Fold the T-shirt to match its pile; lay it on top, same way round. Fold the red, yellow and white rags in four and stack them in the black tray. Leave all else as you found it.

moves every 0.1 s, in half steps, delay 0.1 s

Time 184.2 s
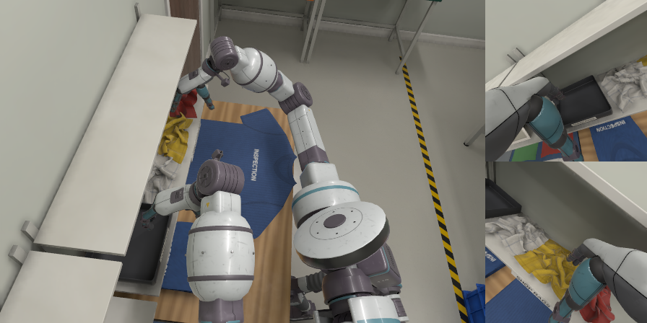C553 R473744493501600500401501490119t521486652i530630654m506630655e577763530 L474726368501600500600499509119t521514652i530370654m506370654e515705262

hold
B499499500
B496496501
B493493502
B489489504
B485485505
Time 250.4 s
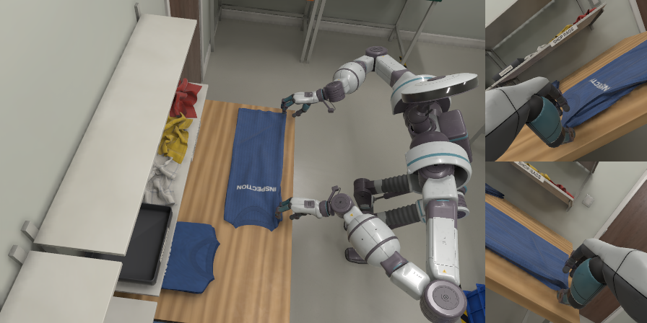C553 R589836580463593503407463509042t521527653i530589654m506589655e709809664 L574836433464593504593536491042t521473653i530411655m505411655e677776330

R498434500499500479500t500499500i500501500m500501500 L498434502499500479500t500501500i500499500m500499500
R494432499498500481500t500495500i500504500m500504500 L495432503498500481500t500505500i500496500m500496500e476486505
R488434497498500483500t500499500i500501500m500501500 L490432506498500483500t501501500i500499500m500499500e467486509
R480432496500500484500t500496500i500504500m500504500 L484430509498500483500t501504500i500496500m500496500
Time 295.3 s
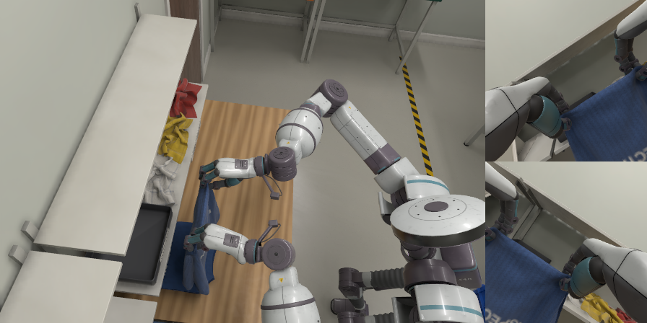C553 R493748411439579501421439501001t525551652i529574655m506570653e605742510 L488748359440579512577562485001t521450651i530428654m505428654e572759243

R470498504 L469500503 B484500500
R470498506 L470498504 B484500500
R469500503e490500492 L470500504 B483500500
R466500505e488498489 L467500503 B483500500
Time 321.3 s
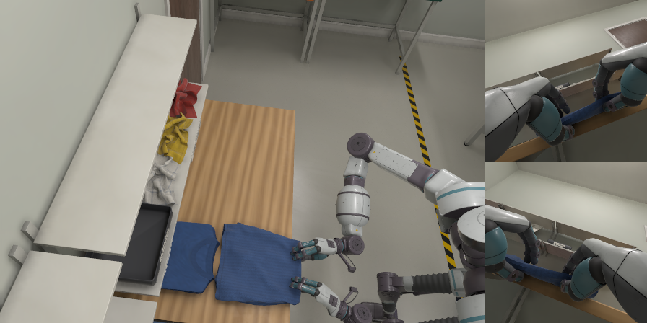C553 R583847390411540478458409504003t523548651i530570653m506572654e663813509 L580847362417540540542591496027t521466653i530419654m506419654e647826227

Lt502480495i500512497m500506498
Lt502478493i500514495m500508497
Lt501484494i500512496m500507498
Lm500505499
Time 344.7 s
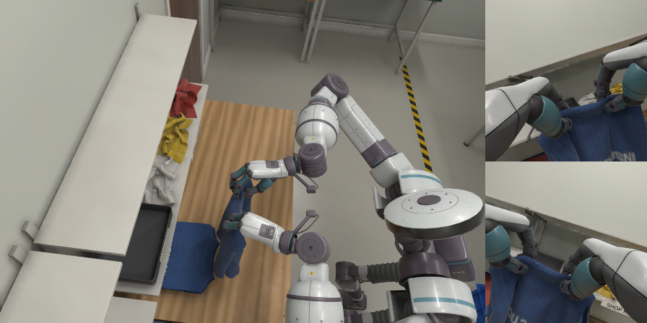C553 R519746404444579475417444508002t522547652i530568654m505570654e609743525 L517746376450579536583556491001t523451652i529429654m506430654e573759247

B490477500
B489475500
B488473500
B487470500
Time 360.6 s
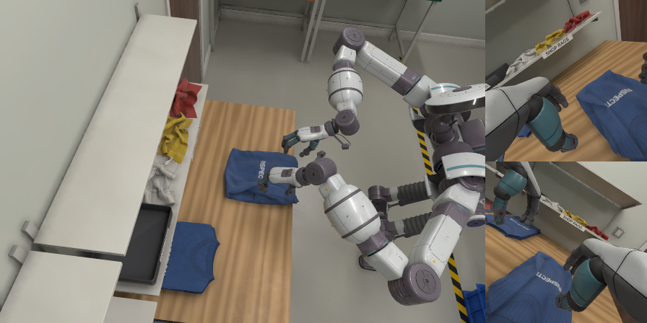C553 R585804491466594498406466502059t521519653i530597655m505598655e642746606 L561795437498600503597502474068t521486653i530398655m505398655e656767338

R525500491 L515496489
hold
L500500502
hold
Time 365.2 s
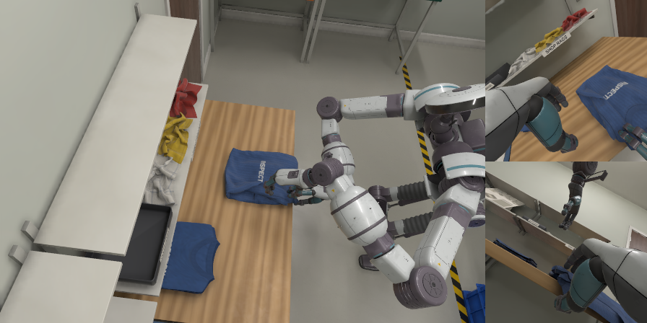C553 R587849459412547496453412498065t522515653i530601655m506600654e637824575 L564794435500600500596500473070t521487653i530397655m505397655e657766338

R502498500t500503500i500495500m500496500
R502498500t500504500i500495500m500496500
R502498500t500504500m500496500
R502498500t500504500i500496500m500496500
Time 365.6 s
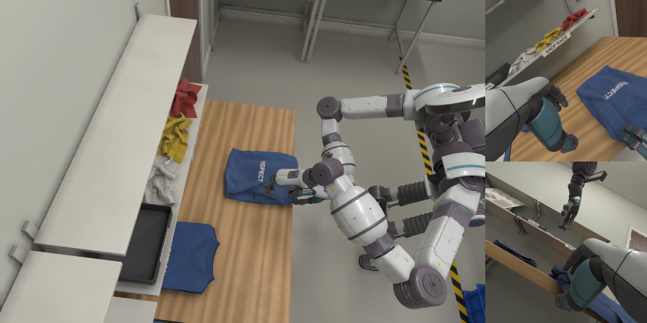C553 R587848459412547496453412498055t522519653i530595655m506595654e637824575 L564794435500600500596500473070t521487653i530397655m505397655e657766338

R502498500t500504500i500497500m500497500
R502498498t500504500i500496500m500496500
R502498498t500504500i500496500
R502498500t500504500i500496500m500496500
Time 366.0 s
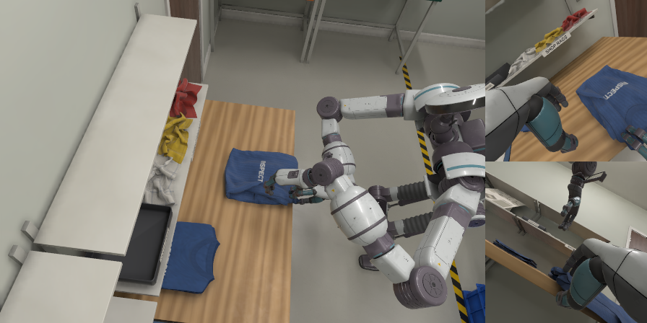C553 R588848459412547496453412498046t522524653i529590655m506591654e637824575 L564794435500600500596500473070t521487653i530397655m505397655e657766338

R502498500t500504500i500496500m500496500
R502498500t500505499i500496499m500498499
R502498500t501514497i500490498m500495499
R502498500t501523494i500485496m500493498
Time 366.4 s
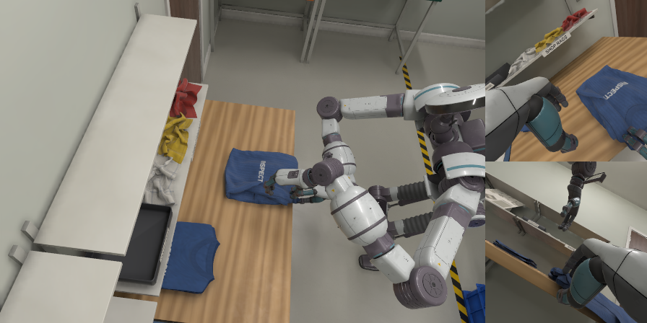C553 R588847459412547496453412498034t522531652i529584654m506587654e637824575 L564794435500600500596500473070t521487653i530397655m505397655e657766338

R502498500t501521494i500486496m500492498
R502498498t501515496i500490497m500493498
R502498500t501508498i500494499m500495499e497494497
R502498500i500494499m500496500
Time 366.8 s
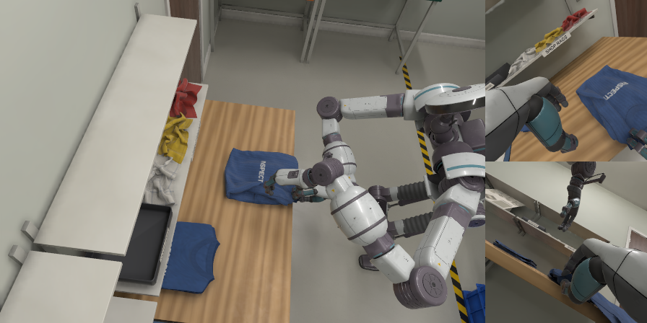C553 R589847459412547496453412498005t523550648i529572651m506578652e637824575 L564794435500600500596500473070t521487653i530397655m505397655e657766338

R502498500t501507499i500493499m500496500
R502498498t501508498i500492498m500495500
R502498498t501510497i500490497m500495499
R502498500t500510497i500489497m500495499
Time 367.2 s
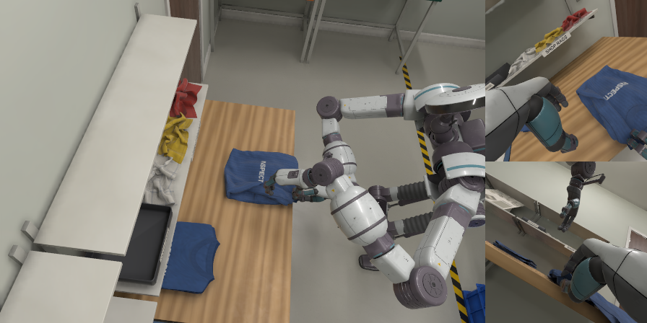C553 R589846459412547496453412498002t523550649i530572652m506574652e637823575 L564794435500600500596500473070t521487653i530397655m505397655e657766338

R502498500t500511497m500495499
R502498500i499488497
R504498501t501513496i499488496m501495499
R504498501t501514495i499487496m501495499
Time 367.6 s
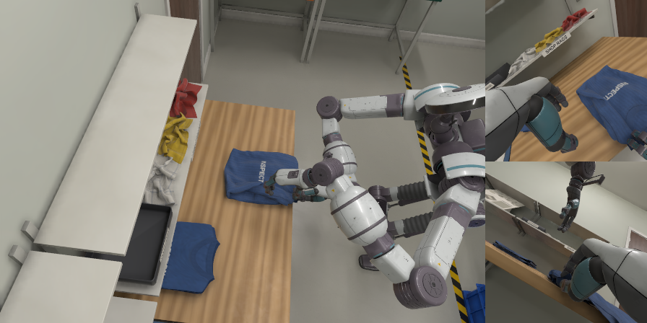C553 R589846459412547496453412498001t523550650i530571653m506572653e637823575 L564794435500600500596500473070t521487653i530397655m505397655e657766338

R502498498i500486495m501494498
Rt501515494
hold
Ri499486495m500495498
hold
Rt501516494
Rm500494498
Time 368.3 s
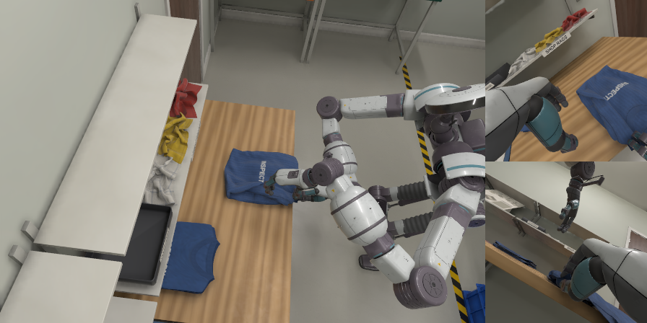C553 R590846459412547496453412498000t523549651i530570654m506570653e637823575 L564794435500600500596500473070t521487653i530397655m505397655e657766338

Ri500485494
Rt501517494
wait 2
R502494500
R500490500500500498500
R500484502501500496500t501517493
R500480502499500496500e495486503
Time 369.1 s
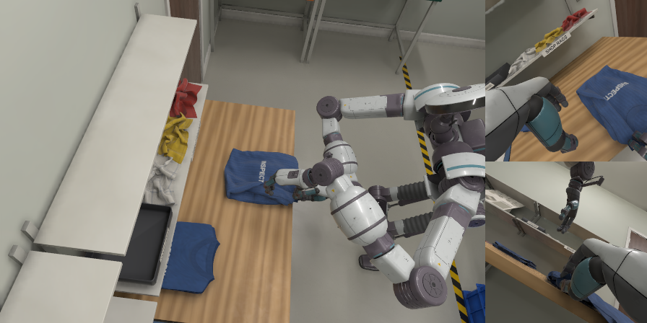C553 R590844459412548496452412498000t523550651i530570654m506570653e636822575 L564794435500600500596500473070t521487653i530397655m505397655e657766338

R499476504499500494500e493482505
R497470503500500492500e494482507
R497466505500500492500m500494498e496482509
R496464507500500492500e496480509
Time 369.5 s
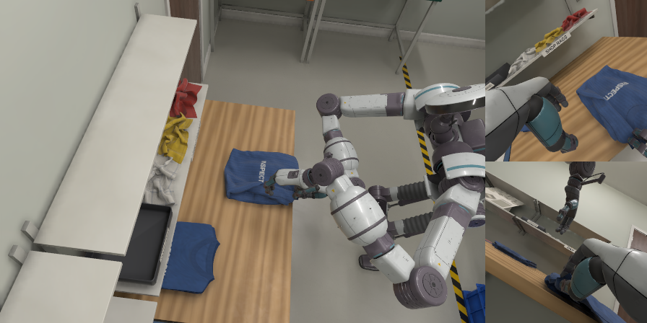C553 R590840460414552496449414498000t523550651i530570654m506569653e635820576 L564794435500600500596500473070t521487653i530397655m505397655e657766338

R496464507500500490500e495480511
R494464509502500490500t501518493i499484494e495478511
R492462510500500490500e495476513
R487460513500500490500e495472513
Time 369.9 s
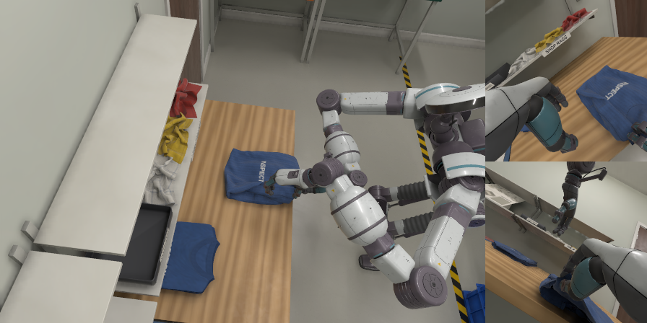C553 R589832461418557496443418497000t523550651i530570654m506569654e634815579 L564794435500600500596500473070t521487653i530397655m505397655e657766338

R482458518501500488500m501494497e498470520
R477456521501500488500e499468524
R472456526501500488500e500466529
R467454527501500488500e501464531
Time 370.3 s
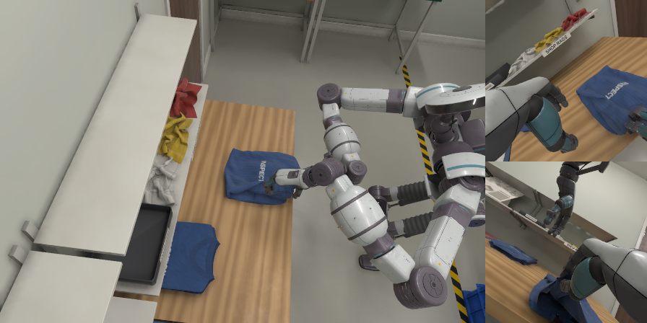C553 R585823465423564497436423497000t523549651i530569654m506569653e634809583 L564794435500600500596500473070t521487653i530397655m505397655e657766338

R464452531499500485500e503460531
R462452534499500485500e505460534
R464456533501500488500e505462532
R467462529500500490500e505468526
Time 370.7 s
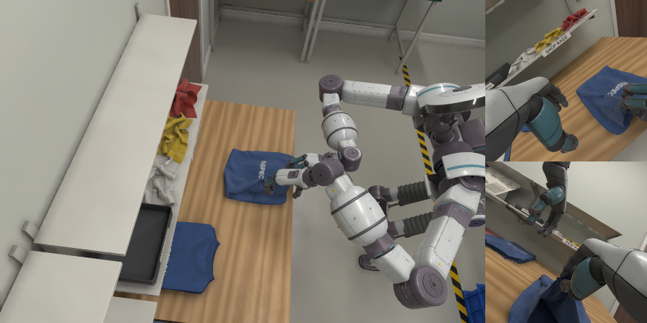C553 R576813473431573497427431497000t523549651i530569654m506568653e634799592 L564794435500600500596500473070t521487653i530397655m505397655e657766338

R472468523500500492500e504474519
R482478516499500494500
R492488508
R498496502
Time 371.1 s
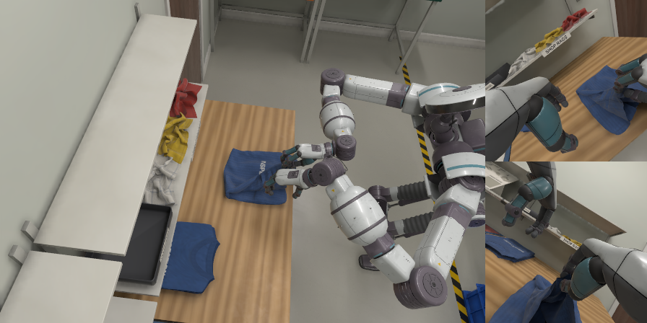C553 R571807477436576497424436497000t523549651i530569654m506568653e635795595 L564794435500600500596500473070t521487653i530397655m505397655e657766338

hold
hold
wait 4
R496498509500498498500
R490496518501496496500
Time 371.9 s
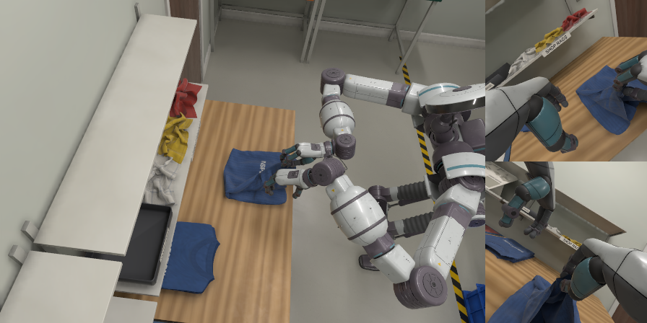C553 R571807477436576497424436497000t523549651i530569654m506568653e635795595 L564794435500600500596500473070t521487653i530397655m505397655e657766338

R485492529501496496500
R481488539501494494500e521480544
R475486548502492492500e527474553
R472484553502490492500e534474559
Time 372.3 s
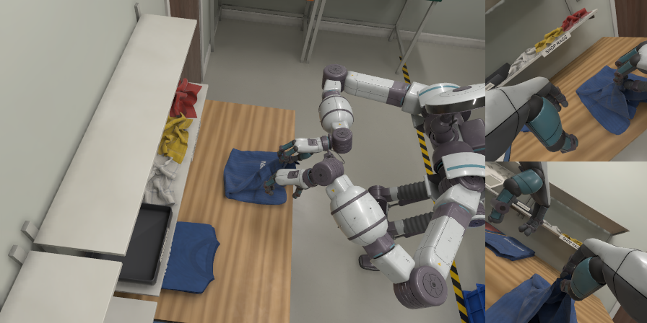C553 R568806482438578496422438494000t523549651i530569654m506568653e638792601 L564794435500600500596500473070t521487653i530397655m505397655e657766338

R471484555500490492500e536476557
R471484557500490492500e537476553
R471486557502490492500e536476549
R471484555502490492500e535474545
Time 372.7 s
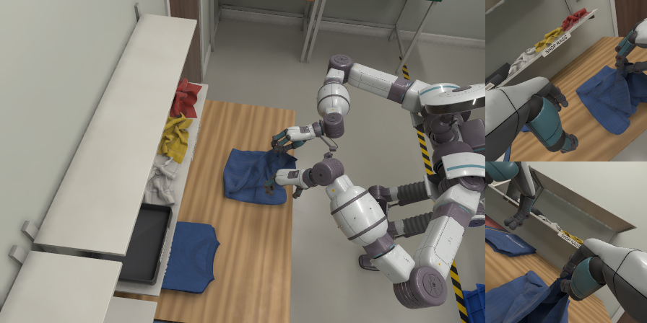C553 R562803494443582493419443488000t523549651i530569654m506568653e645787613 L564794435500600500596500473070t521487653i530397655m505397655e657766338

R471484555500490490500e534478540
R471484555500490490500e532476538
R471484557502490492500e531474534
R471484555502490492500e530474531
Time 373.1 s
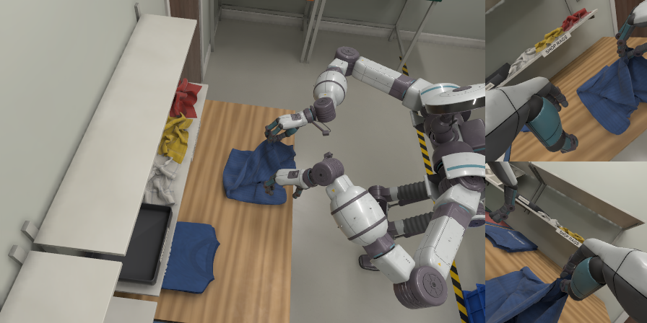C553 R556799505450586490416449481000t523549651i530569654m506568653e652782622 L564794435500600500596500473070t521487653i530397655m505397655e657766338

R471484555500490492500e528474529
R472486553500490492500
R473486549502492492500
R478488542501494494500
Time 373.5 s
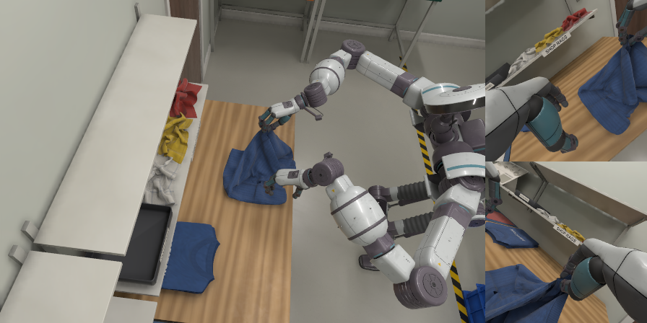C553 R549796518457589487415455473000t523549651i530569654m506568653e659775629 L564794435500600500596500473070t521487653i530397655m505397655e657766338

R482490533501496496500
R488494524501496496500
R495496511
R497498503
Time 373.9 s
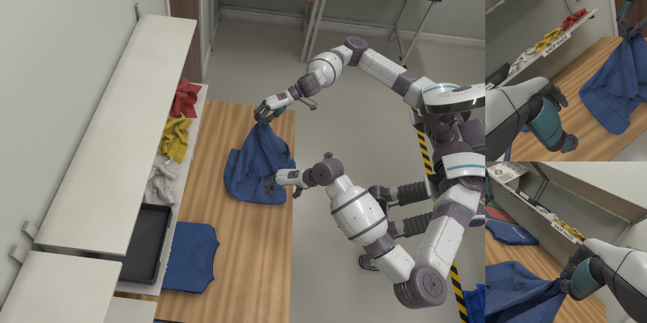C553 R546794524460591486415458470000t523549651i530569654m506568653e660773630 L564794435500600500596500473070t521487653i530397655m505397655e657766338

hold
hold
hold
hold
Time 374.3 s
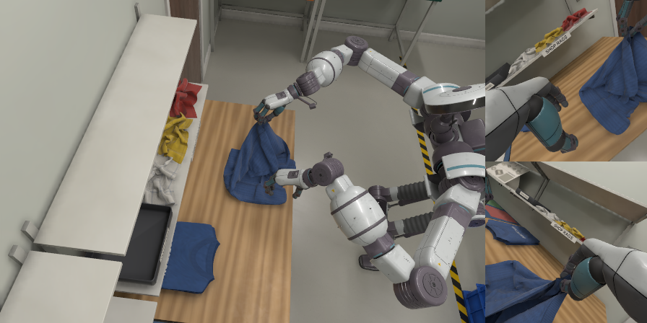C553 R546794525460591486414458470000t523549651i530569654m506568653e661773630 L564794435500600500596500473070t521487653i530397655m505397655e657766338

hold
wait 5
L501508506500494500500
L503516515500488500500t500499500i500501500m500501500
L503526523500478500500
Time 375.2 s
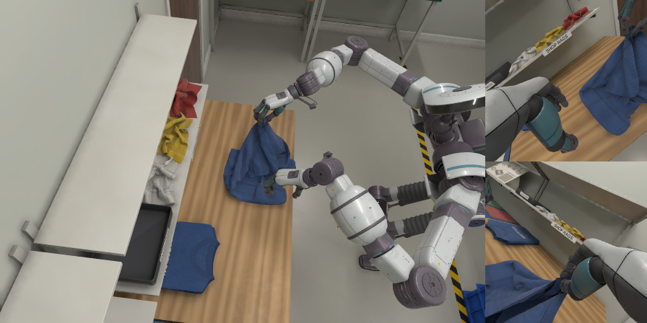C553 R546794525460591486414458470000t523549651i530569654m506568653e661773630 L564795435500600500597500476070t521487653i530397655m505397655e656766338

L504534530500472500500
L504544536498466500500
L506548538498464500500t500499500i500501500m500501500e460506534
L506548538500464500500e459504538
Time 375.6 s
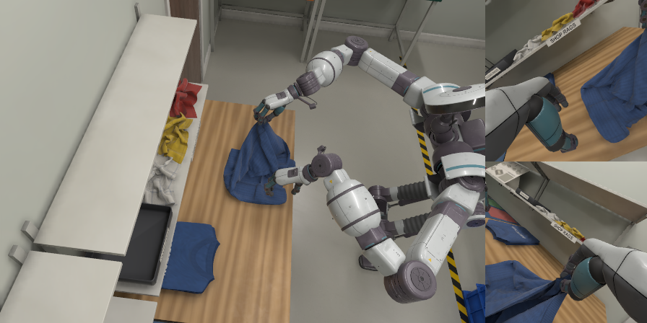C553 R546794525460591486414458470000t523549651i530569654m506568653e661773630 L565803442500600500600500498069t521486653i530398655m505397655e651768342

L504548536500466500500t500499500i500501500
L505546534498470502500t500497500i500502500m500501500
L503548531498472502500t500499500
L504546530500474500500t500497500i500502500m500502500
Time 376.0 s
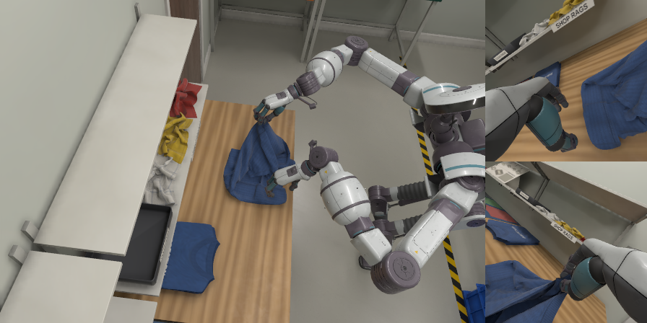C553 R546794525460591486414458470000t523549651i530569654m506568653e661773630 L566815450500600500597500525065t521484653i530399655m505399655e640771352

L503546525500476500500t500499500i500501500e470514534
L503546521498480500500e472512535
L504544519498482500500e477516528
L502544517500486500500
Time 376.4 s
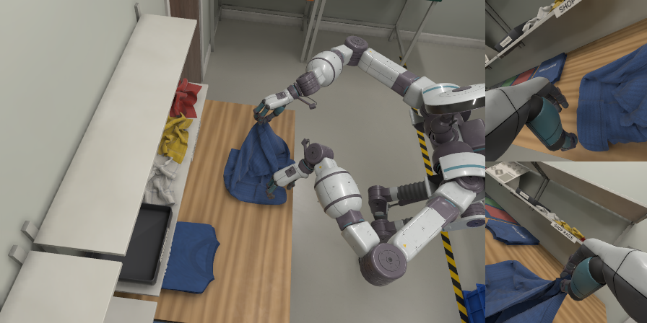C553 R546794525460591486414458470000t523549651i530569654m506568653e661773630 L566824455500600500592500539063t521484653i530400655m505400655e636774357

L501544515500490500500
L500542510500492500500
L500542508500494500500
L501542506500496500500e493516511
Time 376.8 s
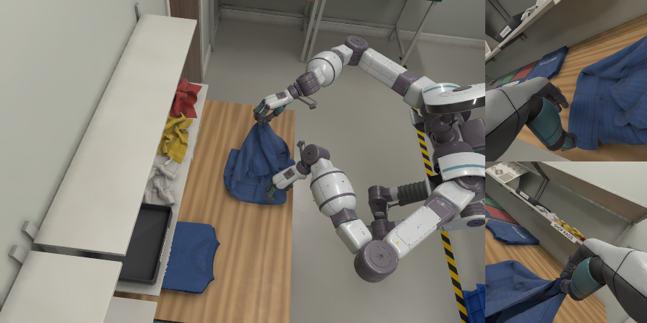C553 R546794525460591486414458470000t523549651i530569654m506568653e661773630 L567834458500600500588500547063t521484653i530400655m505400655e632780362

L501540506500496500500e494512509
L501536504
L502530502500498500500
L502524502
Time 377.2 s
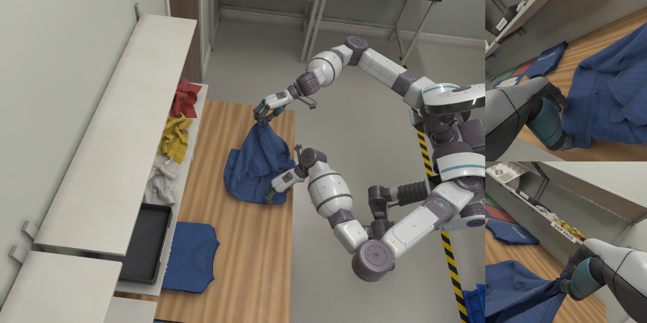C553 R546794525460591486414458470000t523549651i530569654m506568653e661773630 L567842459500600500587499549063t521484653i530400655m505400655e631783364

L500516502
L500508500
hold
hold
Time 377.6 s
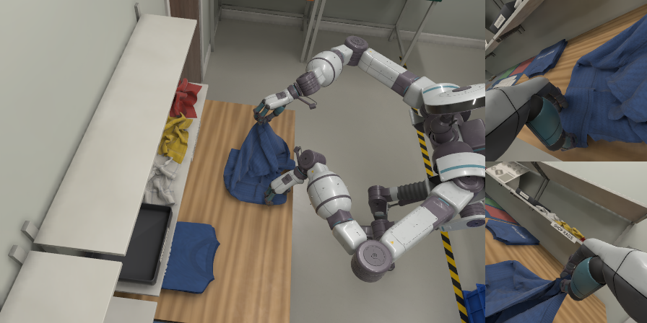C553 R546794525460591486414458470000t523549651i530569654m506568653e661773630 L567844459500600500587500549063t521484653i530400655m505400655e631784364

L500508500
L500516500
hold
hold
Lm501500500
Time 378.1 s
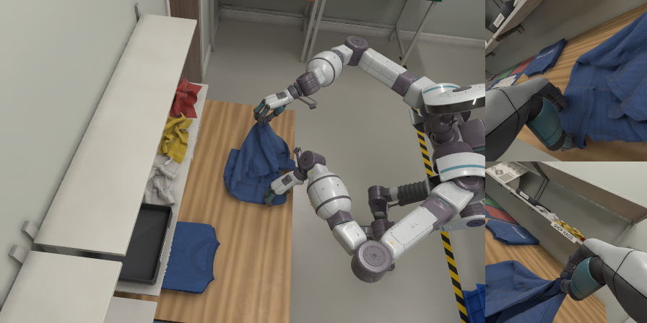C553 R546794525460591486414458470000t523549651i530569654m506568653e661773630 L567846459500600500587500549063t521483653i530400655m506400655e631785364

hold
Li500501500
L500506500
L500508500
L500510500
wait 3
L500510500t500498500i500502500m500502500
Lt500497500m500501500
Lt501490499i500506499m500503499
Lt501484498i500510499m500505499
Lt501482498i500512499m500506499
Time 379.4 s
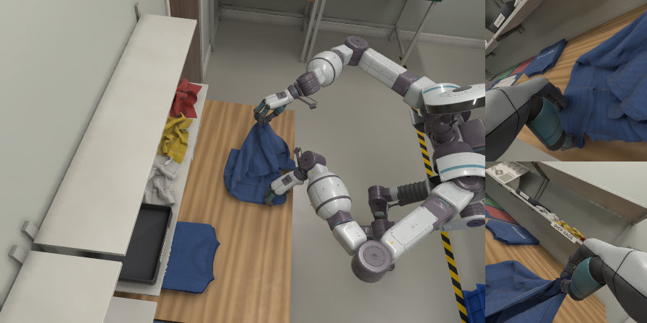C553 R546794525460591486414458470000t523549651i530569654m506568653e661773630 L567846459500600500587500549056t522479653i530403654m506403654e631785364

Lt501484498i500512499m500507500
Lt500491499m500506500
Lt500498500i500506500
Lt499502501m500503500
